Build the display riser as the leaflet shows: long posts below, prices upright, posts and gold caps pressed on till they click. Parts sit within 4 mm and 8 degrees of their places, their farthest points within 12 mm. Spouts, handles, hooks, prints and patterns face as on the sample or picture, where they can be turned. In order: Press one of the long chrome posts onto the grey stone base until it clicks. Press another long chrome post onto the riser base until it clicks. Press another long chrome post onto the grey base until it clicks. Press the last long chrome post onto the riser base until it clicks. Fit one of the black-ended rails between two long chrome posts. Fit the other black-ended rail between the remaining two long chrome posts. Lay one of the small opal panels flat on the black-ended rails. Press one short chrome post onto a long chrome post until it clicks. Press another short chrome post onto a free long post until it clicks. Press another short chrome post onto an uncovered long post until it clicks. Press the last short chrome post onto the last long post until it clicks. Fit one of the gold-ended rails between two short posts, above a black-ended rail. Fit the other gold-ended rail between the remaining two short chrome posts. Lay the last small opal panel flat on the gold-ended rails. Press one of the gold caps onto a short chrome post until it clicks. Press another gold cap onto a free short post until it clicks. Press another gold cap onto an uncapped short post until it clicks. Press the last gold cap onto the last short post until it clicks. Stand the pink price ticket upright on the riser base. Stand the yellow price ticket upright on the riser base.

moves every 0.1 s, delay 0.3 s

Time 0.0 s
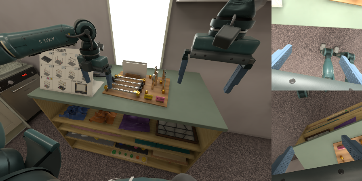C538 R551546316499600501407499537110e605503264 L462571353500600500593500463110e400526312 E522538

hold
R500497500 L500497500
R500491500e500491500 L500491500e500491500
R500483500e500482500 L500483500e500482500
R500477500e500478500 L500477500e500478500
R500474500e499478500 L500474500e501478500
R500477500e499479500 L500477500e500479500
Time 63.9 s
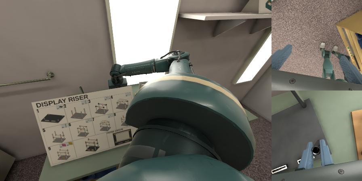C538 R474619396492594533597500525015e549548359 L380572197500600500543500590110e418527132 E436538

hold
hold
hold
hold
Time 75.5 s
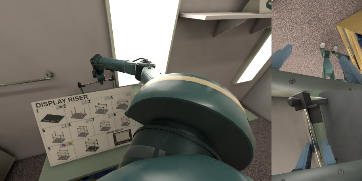C538 R440613417483592536537540416027e514558360 L380572196500600500543500590110e418527132 E436538

hold
hold
hold
R501495498
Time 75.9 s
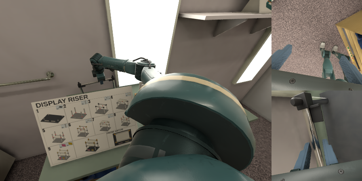C538 R440612418483592536537540416027e514558360 L380572197500600500543500590110e418527132 E436538

R502488496
R505479493500499500500
R508473490500496499500
R514475488500489498500
R521483488501481496500
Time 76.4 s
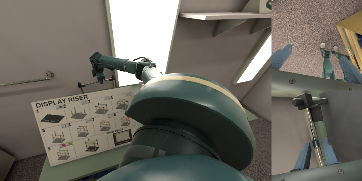C538 R441606416483592536538540416027e517556361 L380572197500600500543500590110e418527132 E436538

R528495487502474494500
R533503485502469493500
R535506484502466493500
R536506484502465493500
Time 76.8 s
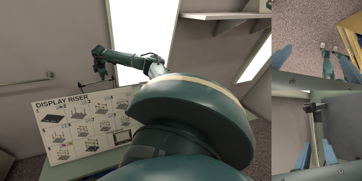C538 R448599411480592534556539427027e530552362 L380572197500600500543500590110e418527132 E436538

R536507483502466493500
R536507483502466493500
R536507484502466493500
R537507484502466493500
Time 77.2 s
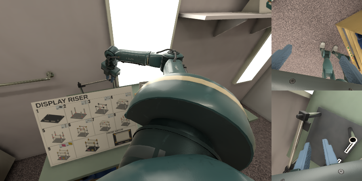C538 R463601404474593525588533466027e548546359 L380572197500600500543500590110e418527132 E436538

R537507484502465493500
R537507484502465493500e523487487
R537506484502466493500e522488486
R538506484502466492500e520488486
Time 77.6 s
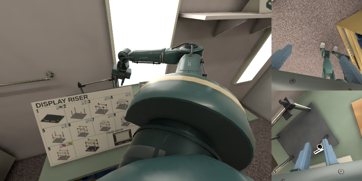C538 R479604397474595515596524516027e561538354 L380572197500600500543500590110e418527132 E436538

R538507484502465492500
R538507484502465493500
R538507484503465493500
R538507485503465493500
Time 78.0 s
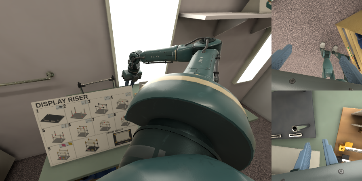C538 R498607389480598504572512568027e570532348 L380572197500600500543500590110e418527132 E436538

R538506485502466493500
R538507485502466493500e514491484
R536509486502467493500e513493485
R533512488502470493500
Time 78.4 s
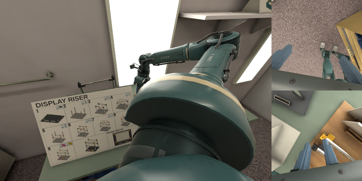C538 R513610384488599500535504594027e576526341 L380572197500600500543500590110e418527132 E436538

R525519491501478495500
R516524494501486497500
R507521498501493499500
R502515500
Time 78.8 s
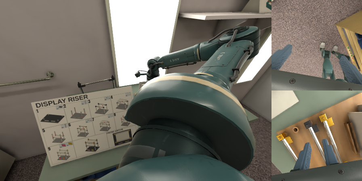C538 R528615378498600500489500599027e580523336 L380572197500600500543500590110e418527132 E436538

R500508500
hold
hold
hold
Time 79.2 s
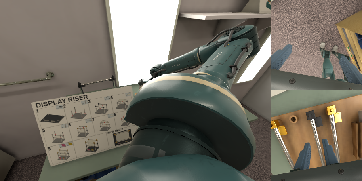C538 R531623377499600501480499598027e579524338 L380572197500600500543500590110e418527132 E436538

R506507501499500499500
R512515502
R514523503
R514527503500500499500
R509524501
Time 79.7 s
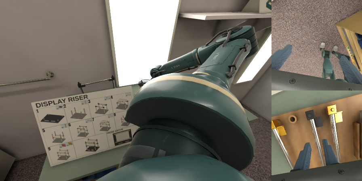C538 R533625377500600500480500598027e578525339 L380572197500600500543500590110e418527132 E436538

R503518500
R500510500
hold
hold
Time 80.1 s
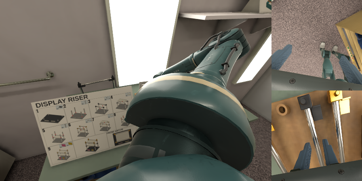C538 R537636378501600500480501598027e576527342 L380572197500600500543500590110e418527132 E436538

R500499500500500500473
hold
R500500500
hold
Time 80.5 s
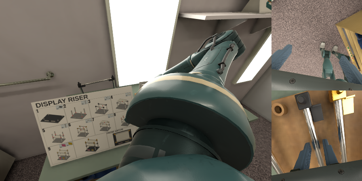C538 R537637378501600500480501598027e575528342 L380572197500600500543500590110e418527132 E436538

hold
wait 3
R500496500
R500490500e506499494
R500480500
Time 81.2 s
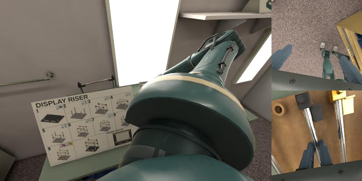C538 R537637378501600500480501598013e575528342 L380572197500600500543500590110e418527132 E436538

R500471500
R500462500
R499455500
R499449500e513488480
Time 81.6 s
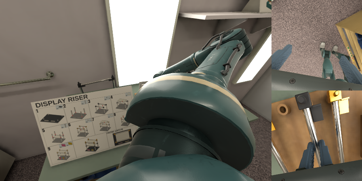C538 R537629378501600500480500598013e579525338 L380572197500600500543500590110e418527132 E436538

R498447500
R492452500499499500500
R483460499
R467473497500498500500
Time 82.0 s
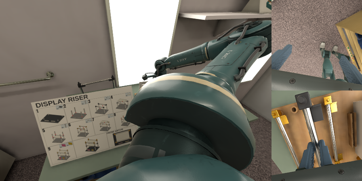C538 R537607378501600500480500598013e584519330 L380572197500600500543500590110e418527132 E436538

R452486496500497500500
R443495495500496500500e477518533
R438498494500496500500
R437499494500496500500
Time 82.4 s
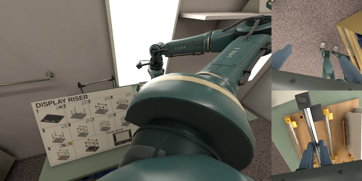C538 R520594377501600499477501597013e581519334 L380572197500600500543500590110e418527132 E436538

R437499494500496500500
R437499494500496500500
R437499494500496501500
R437500494500496501500
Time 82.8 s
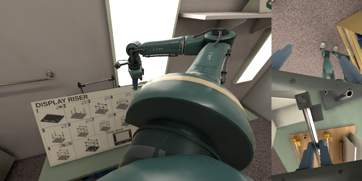C538 R492594374502600499471501596013e566531350 L380572197500600500543500590110e418527132 E436538

R437499494500496500500e439540517
R436499494500496500500e434530511
R436499494500496500500
R438500494500496500500
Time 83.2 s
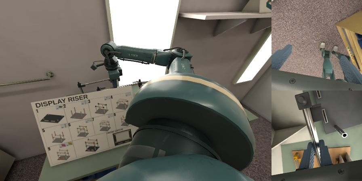C538 R465593371502600499465502594013e541550360 L380572197500600500543500590110e418527132 E436538

R442503494501496501500
R454510495501497501500
R468516497
R483517499500499501500
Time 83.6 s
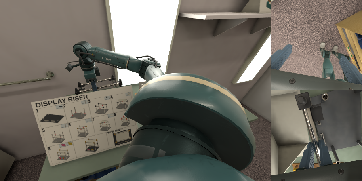C538 R439594368502600499460502592013e513557360 L380572197500600500543500590110e418527132 E436538

R494514500
R500508500500499500500
hold
hold
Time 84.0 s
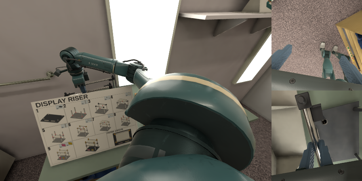C538 R432600368501600499459502591013e505560358 L380572197500600500543500590110e418527132 E436538

hold
R505501506
R509502512
R514504518
R518505523501501500500
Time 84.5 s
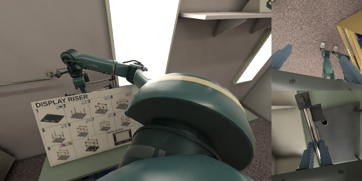C538 R433601368501600499459502591013e506560358 L380572197500600500543500590110e418527132 E436538

R517506522
R513508516
R507510508
R502511503
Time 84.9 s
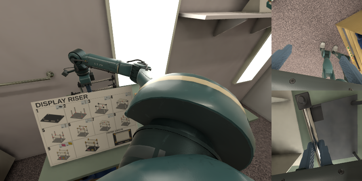C538 R439603376501600499459501591013e511560360 L380572197500600500543500590110e418527132 E436538

R500512501
R500513500
R500512500
R500509500
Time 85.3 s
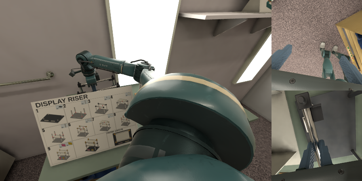C538 R441607380501600499459501591013e513561360 L380572197500600500543500590110e418527132 E436538

R501505500
R501505500
hold
hold
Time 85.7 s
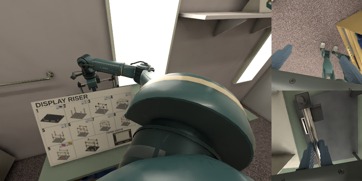C538 R441611380501600500459501591013e513562360 L380572197500600500543500590110e418527132 E436538

R501508500500500500508
R501511500
hold
R501509500500500499508
R501506500
